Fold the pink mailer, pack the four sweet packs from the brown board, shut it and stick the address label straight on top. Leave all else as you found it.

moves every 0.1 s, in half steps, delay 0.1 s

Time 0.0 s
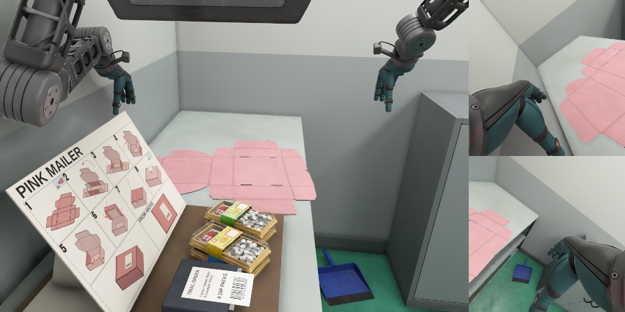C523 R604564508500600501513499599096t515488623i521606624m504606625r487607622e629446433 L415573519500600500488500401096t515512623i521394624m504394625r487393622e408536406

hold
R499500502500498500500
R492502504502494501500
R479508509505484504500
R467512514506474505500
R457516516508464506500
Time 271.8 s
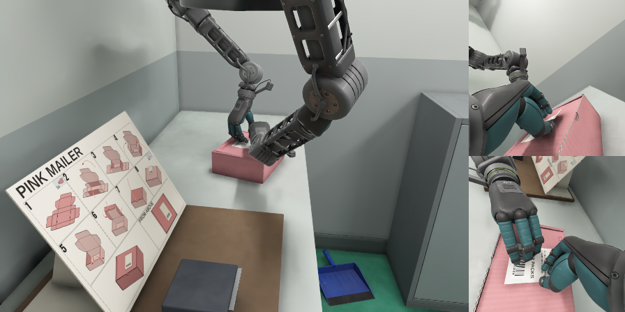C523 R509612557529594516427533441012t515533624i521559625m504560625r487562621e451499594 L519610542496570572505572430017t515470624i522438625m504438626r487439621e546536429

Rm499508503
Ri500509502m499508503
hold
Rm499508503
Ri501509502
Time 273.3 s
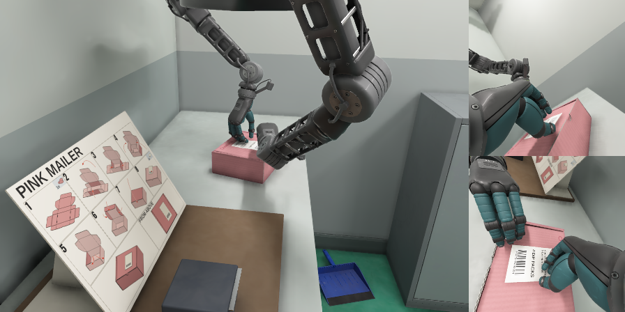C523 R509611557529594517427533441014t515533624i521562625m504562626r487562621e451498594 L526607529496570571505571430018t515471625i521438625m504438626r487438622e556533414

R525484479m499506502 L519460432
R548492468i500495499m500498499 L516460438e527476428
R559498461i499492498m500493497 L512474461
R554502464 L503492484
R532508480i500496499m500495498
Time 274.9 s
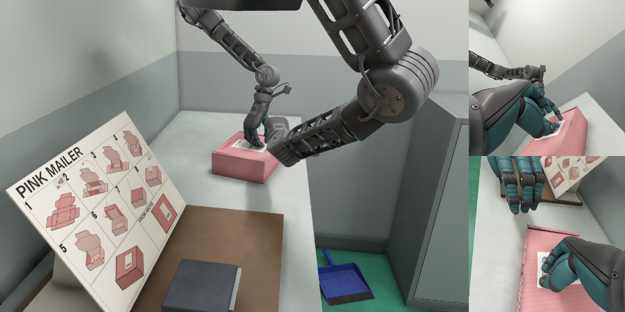C523 R522611548529594517426533441015t515533624i521562626m504563626r487562622e461504591 L530594512496570571505571430035t515478624i521428625m504429625r487427622e565526394

R480468567498506512500t500471500i500527499m500527499r500525500 Lm500485500r500487499
R477468586497508513500
R476470584496510515500m499512499r500514499
R477472583496510515500 Lm500498500r500499500
R477472583496508515500
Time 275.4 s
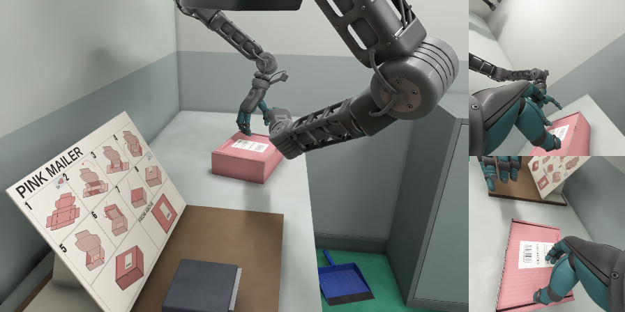C523 R516603566520597512420523445071t515504624i521590625m504590625r487589622e457495595 L530590509496570571505571430073t515497624i521409625m504410625r487409621e565524392

R477470583496508515500r500501500
R478474576496508515500
R487484546
R496494517500502503500
R499500502
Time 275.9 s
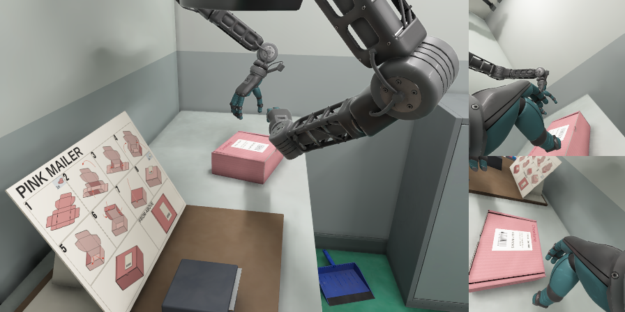C523 R511596583510599507415513449073t515503624i521591625m504591625r487591621e456491597 L530590509496570571505572430073t515497624i521409625m504409625r487409621e565524392

hold
hold
hold
hold
hold
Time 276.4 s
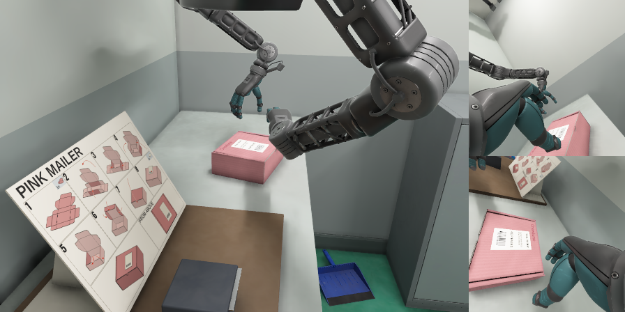C523 R511596583510599508415513449073t515503624i521591625m504591625r487591621e456492597 L530590509496570571505571430073t515497624i521409625m504409625r487409621e565524392

hold
hold
hold
hold
hold
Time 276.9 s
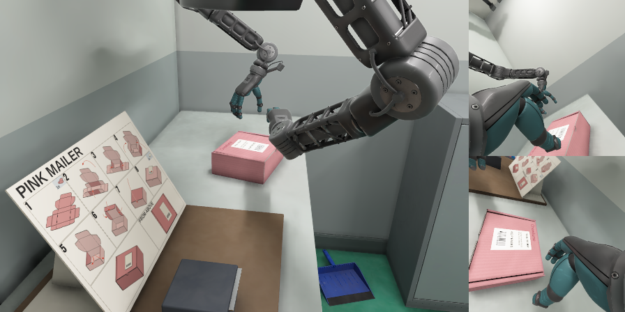C523 R511596583510599508415513449073t515503624i521591625m504591625r487591621e456492597 L530590509496570571505571430073t515497624i521409625m504409625r487409621e565524392

done
